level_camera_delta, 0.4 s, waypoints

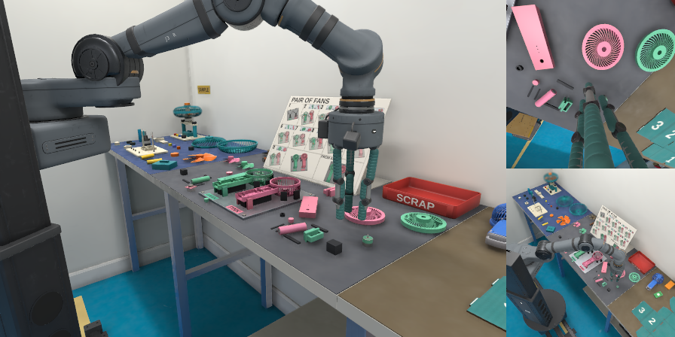R 189 264 619, -1 100 -1, 93 1 38, 33. Base. Camera 319, -1 26 96, 100 3 0

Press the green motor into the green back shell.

R521513456500505499500
